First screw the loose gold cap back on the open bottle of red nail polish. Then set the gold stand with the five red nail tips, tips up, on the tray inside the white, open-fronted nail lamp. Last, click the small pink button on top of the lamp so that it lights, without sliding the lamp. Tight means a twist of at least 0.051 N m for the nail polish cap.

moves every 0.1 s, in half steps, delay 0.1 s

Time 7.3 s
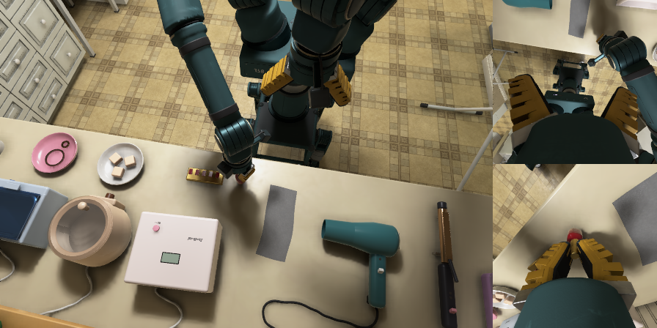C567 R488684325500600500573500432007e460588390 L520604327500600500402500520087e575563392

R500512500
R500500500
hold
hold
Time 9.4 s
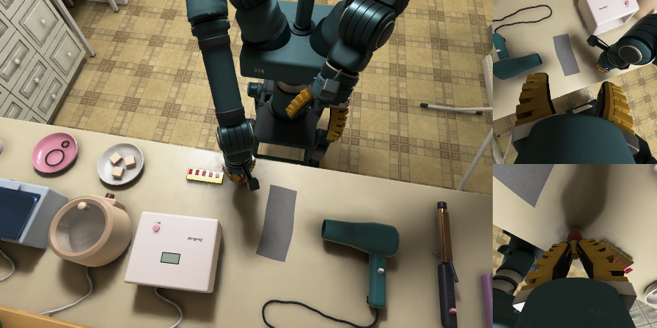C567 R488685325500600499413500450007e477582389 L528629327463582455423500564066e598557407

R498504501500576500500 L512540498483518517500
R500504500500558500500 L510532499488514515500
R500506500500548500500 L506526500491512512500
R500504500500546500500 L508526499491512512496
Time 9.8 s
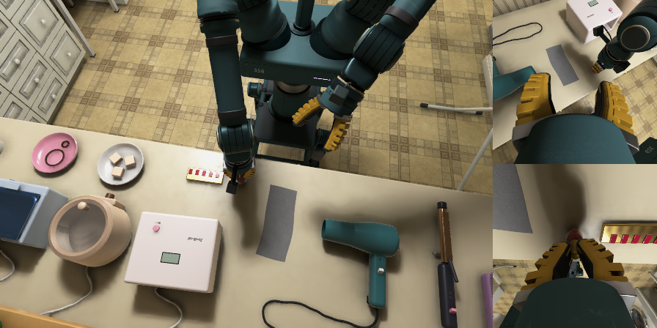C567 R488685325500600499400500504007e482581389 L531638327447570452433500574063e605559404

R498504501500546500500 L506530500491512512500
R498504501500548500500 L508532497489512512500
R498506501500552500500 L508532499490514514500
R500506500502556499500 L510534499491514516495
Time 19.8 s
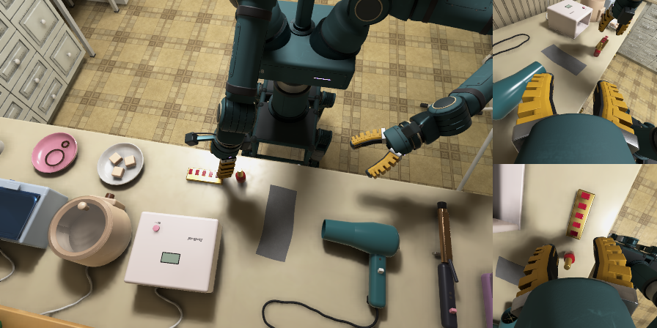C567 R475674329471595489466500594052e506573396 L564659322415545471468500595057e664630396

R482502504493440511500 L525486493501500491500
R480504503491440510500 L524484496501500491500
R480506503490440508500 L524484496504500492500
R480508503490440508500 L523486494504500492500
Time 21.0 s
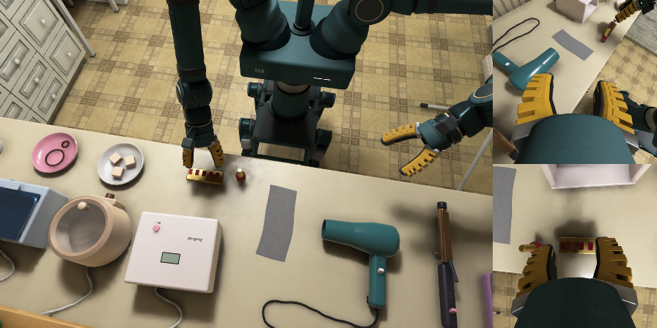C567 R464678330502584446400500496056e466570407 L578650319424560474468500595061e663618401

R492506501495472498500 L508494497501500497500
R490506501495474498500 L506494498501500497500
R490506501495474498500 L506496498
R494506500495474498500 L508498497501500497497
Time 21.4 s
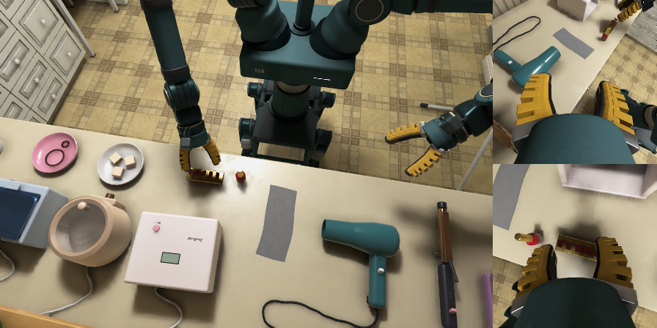C567 R462679330514582444403499475056e447576413 L580649319425561475468500595062e663617401

R489506500495472498500e408568539 L506498498
R489508500494466496500e408582541 L506496500499500496500
R487508500494462494500 L508496499
R485508501494456494500 L506496500501500497500
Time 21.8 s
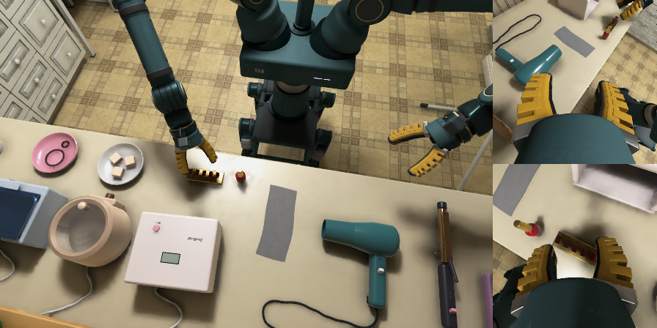C567 R460681330527580446411499455056e428590421 L582648318426563475468500595060e663616402

R483510500491448493500 L506496498
R480510498490440491500 L506498498501500497500
R478510499492438490500
R481512500492440490500
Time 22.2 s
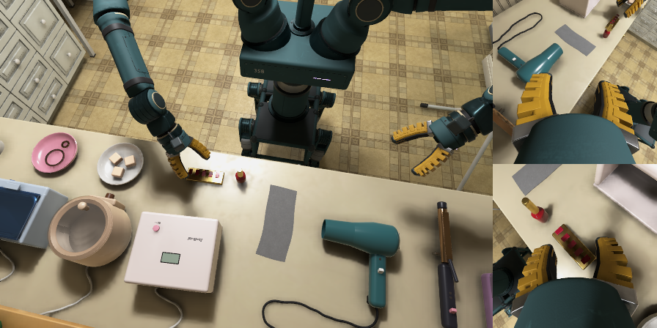C567 R456683330550575456434500425056e411618428 L583648318427564475468500595060e663615402

R485514501493442487500
R485512501496446489500
R487508500497456492500
R494506500498470494500
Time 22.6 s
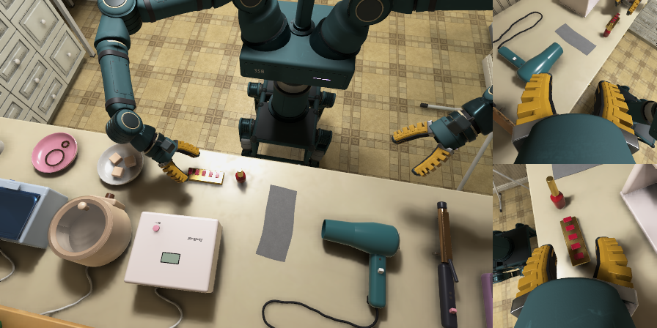C567 R452685330570568478470500404056e409637424 L583648318428564475468500595060e663615402

hold
hold
R500500500
hold
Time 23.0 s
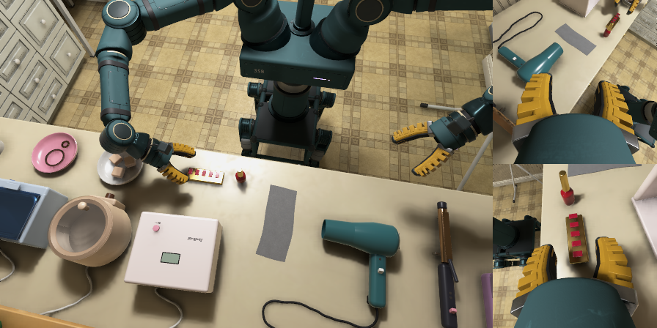C567 R451686330574566487483500401056e411641420 L583648318428564475468500595060e663614402

R504512499
R515534499
R520550497
R516550497e505532490
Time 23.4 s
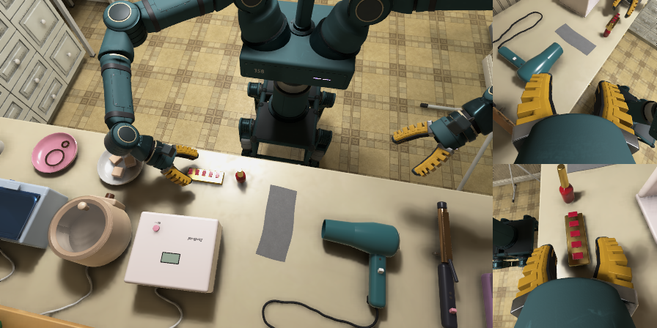C567 R453690330574566487483500401056e411642420 L583648318428564475468500595060e663615402

R508538499e502526495 Le501508497
R503518501501500502500e501512497
Re500504500 L500500500
hold
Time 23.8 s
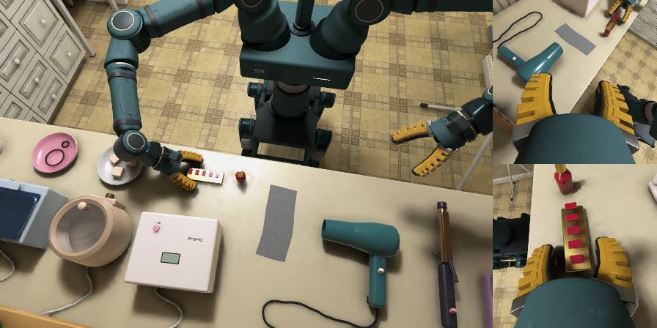C567 R454697330574567488484500401056e411647418 L583648318428564475468500595060e663616402

R500500500500500500460
R500500500500500500460
R500500500500500500460
hold
R500500500500500500490
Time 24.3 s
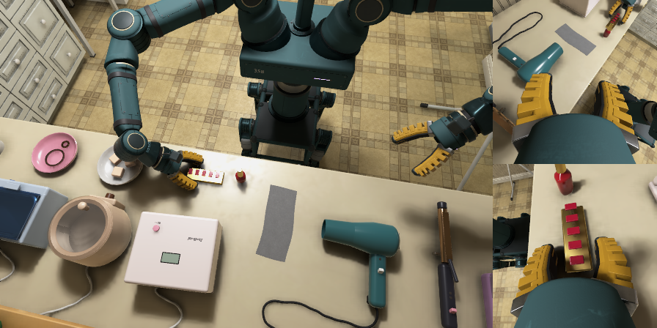C567 R454697330573567488484500401049e411647418 L583648318428564475468500595060e663616402

R500502500500500500490
R500502500500500500490
R500500500500500500460
R500500500
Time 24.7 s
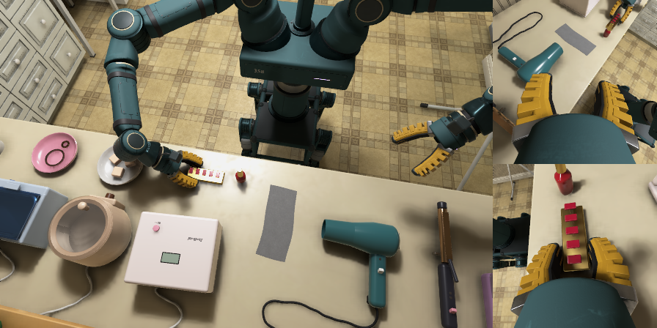C567 R454697330573567488484500401040e411647418 L583648318428564475468500595060e663616402

hold
hold
hold
R500500500
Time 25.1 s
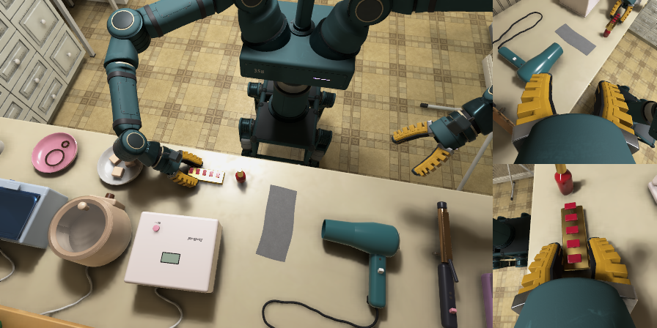C567 R454696330573567488484500401037e411647418 L583648318428564475468500595060e663616402

hold
hold
hold
hold
R499486496500508500500
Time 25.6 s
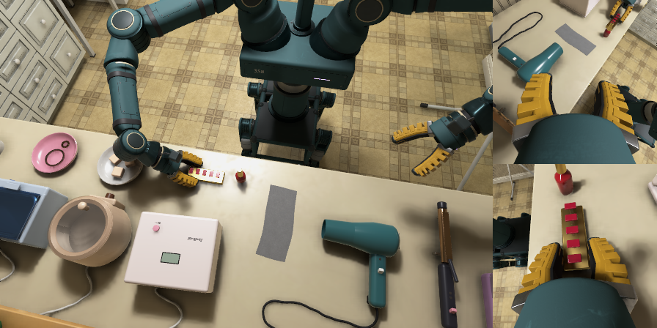C567 R454696330573567488484500401037e411647418 L583648318428564475468500595060e663616402

R499474492500518500500
R499476490500528500500
R500486487500534500500
R499494485499538498500
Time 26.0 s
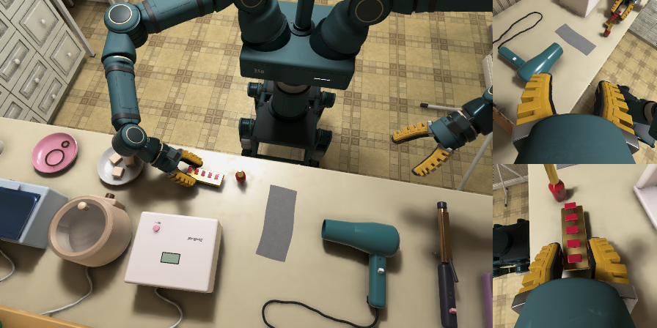C567 R454693328571567479472500404037e410643421 L583648318428564475468500595060e663616402

R499496485499540498500
R499498485500540500500
R499498485498540501500
R500500487498540501500
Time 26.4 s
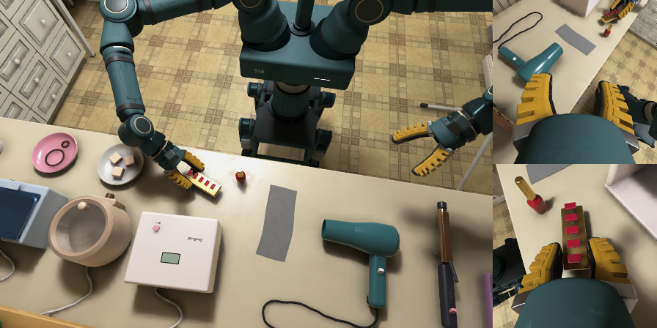C567 R454692325563567460446501416037e409638425 L583648318428564475468500595060e663616402

R500498487500540500500
R500498487500538500500
R500500487500538500500
R502500489500538500500
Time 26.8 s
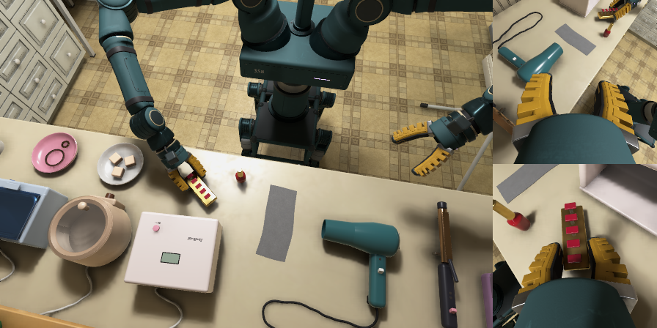C567 R454692322548567443424500436037e410626425 L583648318428564475468500595060e663616402

R503500490500540500500
R503498490500540500500
R501498491500538500500
R499496492500538500500
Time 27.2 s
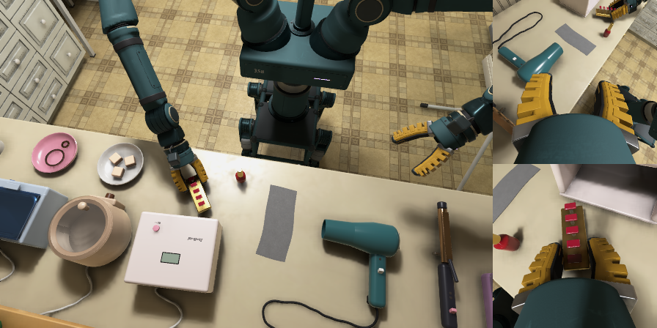C567 R455692320531566432408501460037e421606416 L583648318428564475468500595060e663616402

R499496492501538502500
R499498492501532502500
R501500496501522502500
R499500498501512502500
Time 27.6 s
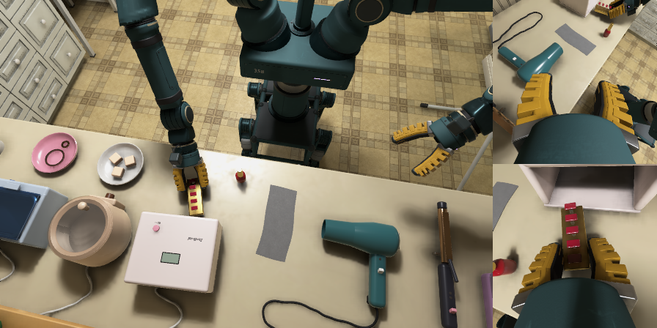C567 R455691318512566426401501485037e439591404 L583648318428564475468500595060e663616402

hold
hold
R500502500500500500500
R501502496500502500500
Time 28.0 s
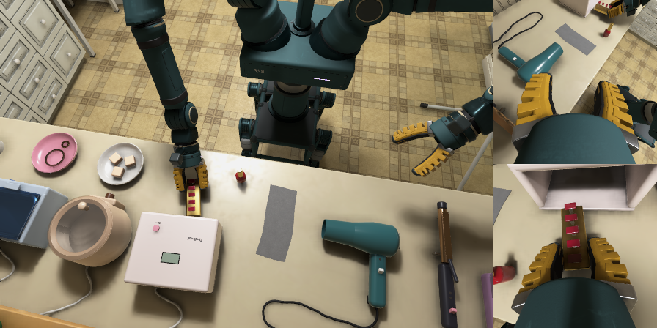C567 R454691318507566426400500491037e442589402 L583648318428564475468500595060e663616402

R498502475497508499500
R494502451496516499500
R490504436494522500500
R491502433492524501500
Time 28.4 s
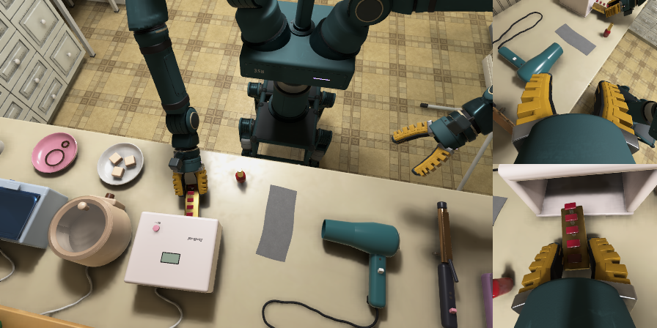C567 R454692313503565424400500497037e445591398 L583648318428564475468500595060e663616402

R491502438494520502500
R493502443496514501500
R494502451
R494502458
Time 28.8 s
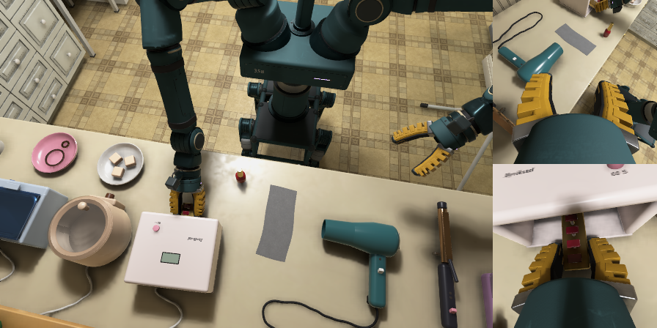C567 R452692299492562422401500511037e454595389 L583648318428564475468500595060e663615402

R494502460
R496502463
R496504472
R498504482498500501522
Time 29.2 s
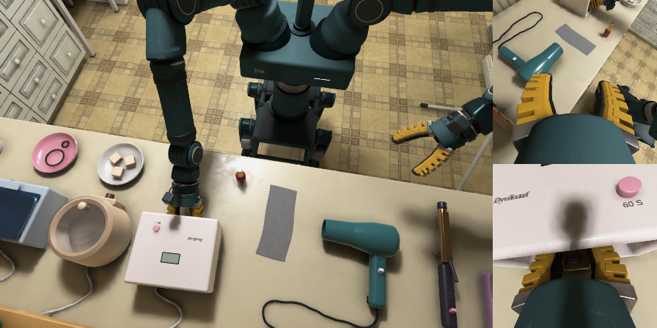C567 R451693290491562422401500511037e456600384 L583648318428564475468500595060e663616402

hold
R501502497500500500500
hold
hold
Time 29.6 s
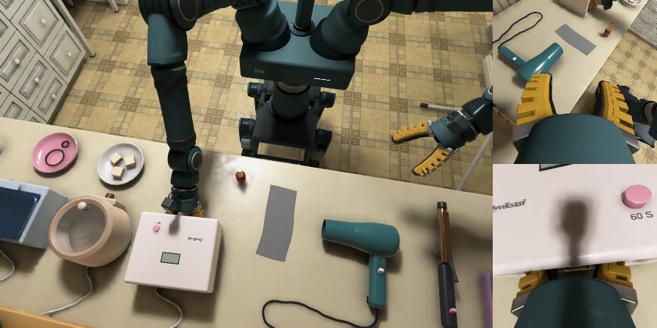C567 R451694288491562422401500511056e456601383 L583648318428564475468500595060e663616402

hold
R502496523
R506492547500500500495
R506480566
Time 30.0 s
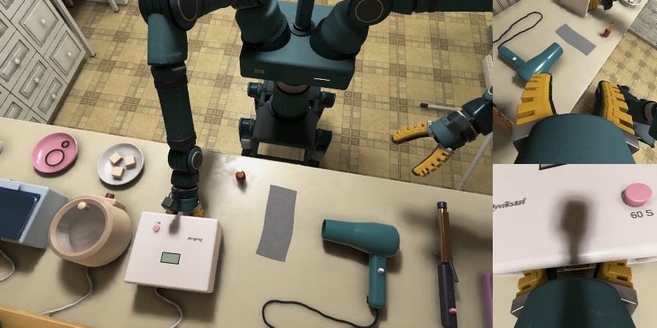C567 R451694289491562422401500512055e456600384 L583648318428564475468500595060e663616402

R504466571502500499473
R493442547506500498500
R484422514508500499460
R477412493508500499474
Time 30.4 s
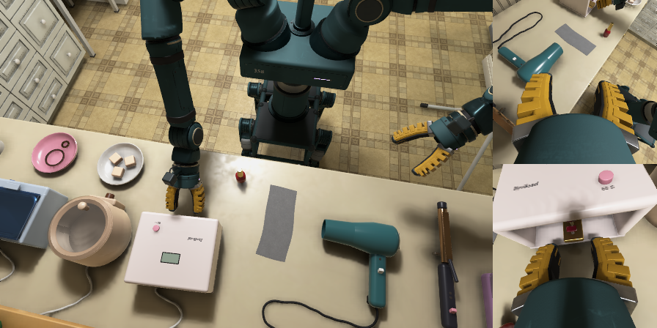C567 R451686302491563423401500512035e454589393 L583648318428564475468500595060e663616402

R473414482508500499484
R465436466508500499500
R459462449508500499500
R457486439
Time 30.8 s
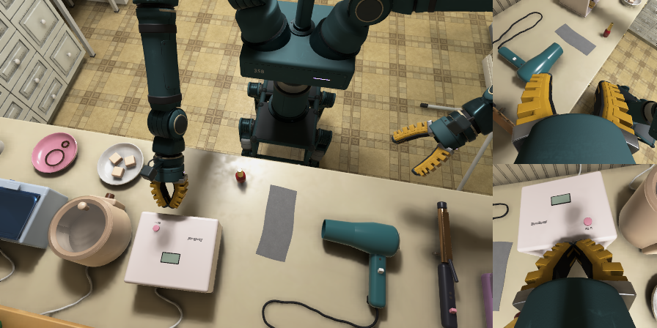C567 R445669299491567427401500512000e457581398 L583648318428564475468500595060e663616402

R459500442
R470510457500500500500
R481516471
R490512484500500500500
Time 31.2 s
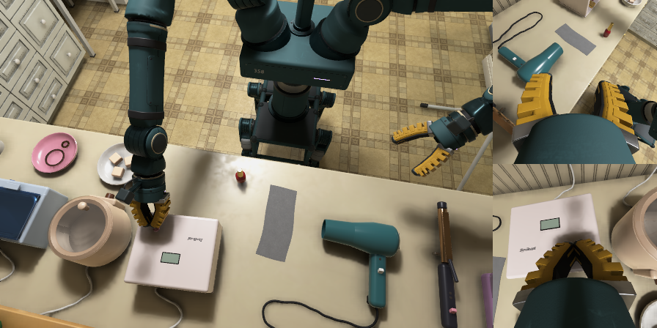C567 R437668287492569428401500512000e456589392 L583648318428564475468500595060e663616402

hold
R501500502
hold
hold
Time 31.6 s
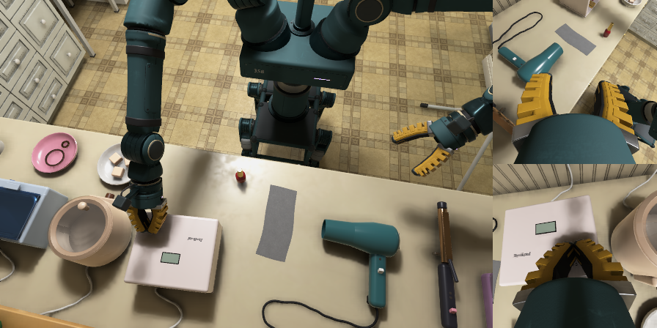C567 R435669285492569429401500512000e455592390 L583648318428564475468500595060e663616402

hold
R500508500
R500518500
R500522500
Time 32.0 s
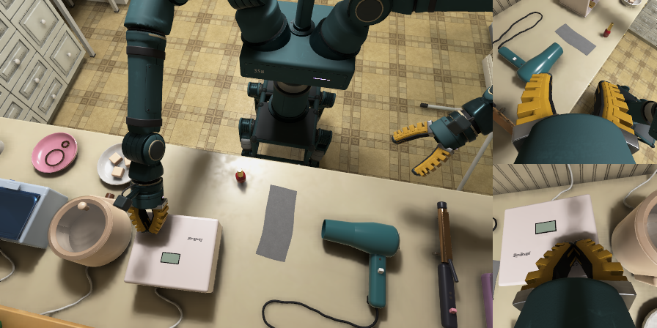C567 R436671285492569428401500512000e455592390 L583648318428564475468500595060e663616402

R500520500
R500512500
R500506500502500499497
R501484502
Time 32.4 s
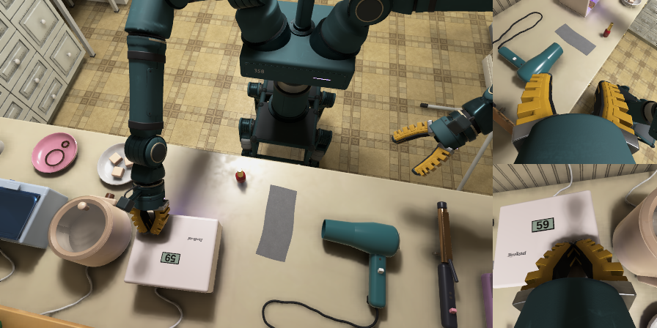C567 R436673285492569428401500512000e454594390 L583648318428564475468500595060e663616402

R501458510502500499520
R504440530
R508436552500500500527
R507440569
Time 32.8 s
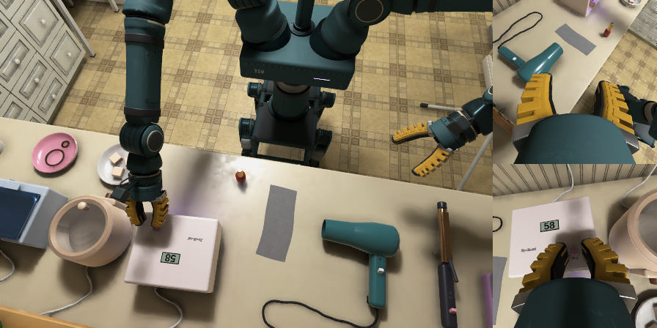C567 R436664289492570429401500512029e455588394 L583648318428564475468500595060e663616402

R509442580500500500528
R509446586
R509450581500500500517
R508460565
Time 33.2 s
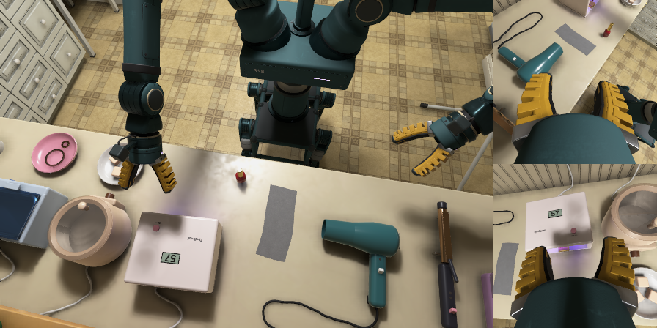C567 R438652307492569428401500512074e456573409 L583648318428564475468500595060e663616402

R505472545
R504486524
hold
R500500500
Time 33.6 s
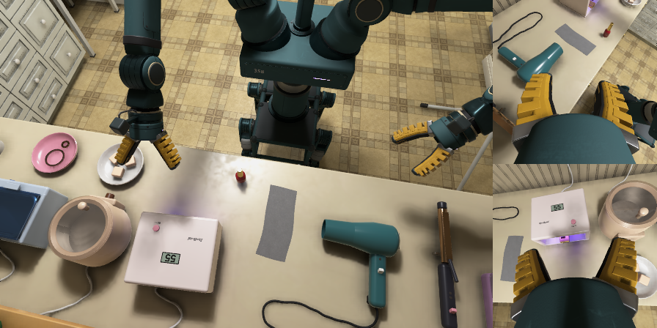C567 R439646315492569428401500512081e458567419 L583648318428564475468500595060e663616402

hold
hold
hold
hold
hold
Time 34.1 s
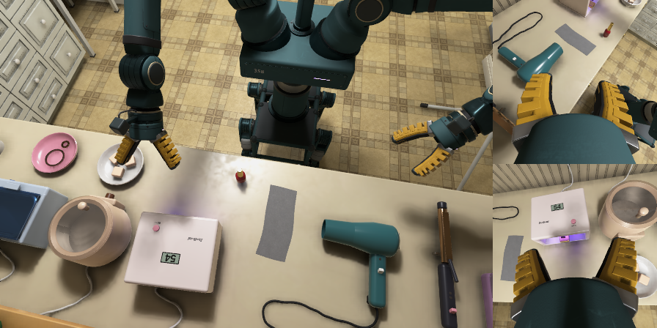C567 R439646315492569429401500512081e458567419 L583648318428564475468500595060e663616402

hold
hold
hold
hold
